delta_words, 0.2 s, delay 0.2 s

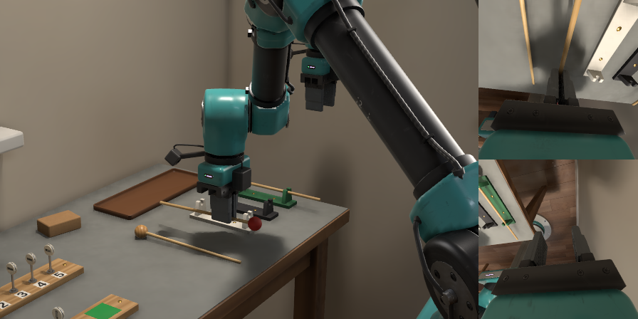R 182 449 1690, 0 100 -2, 54 1 84, 44. L -21 562 1329, 0 100 0, 55 0 84, 5. Camera 622, 0 33 95, 100 -1 0

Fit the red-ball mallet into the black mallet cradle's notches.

L right 25 up 10 away 75 tipaway 1 tipleft 1 close 4
